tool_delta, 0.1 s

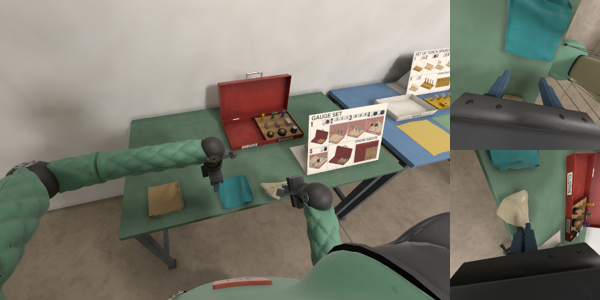R 255 697 394, -14 80 59, -20 -61 77, 4. L -43 679 412, 0 100 0, 28 0 -96, 59. Base. Head -14 49. Camera 795, 0 75 66, 100 0 0

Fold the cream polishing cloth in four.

R501523483511501500499 L501500499 B500500500
